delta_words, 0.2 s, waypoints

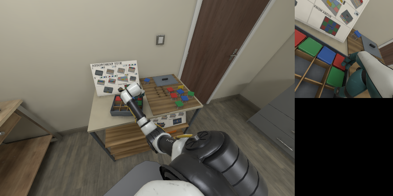R -72 571 570, 3 100 0, 12 0 99, 59, tips 14 10 125, 24 84 125, 6 82 125, -10 40 64, -22 39 58. Base. Head -40 43. Camera 661, 1 69 72, 100 -1 0

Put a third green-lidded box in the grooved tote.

R up 14 tipaway 0 open 1t501500499i500500500m500501500r500500501l501500501 B500500500
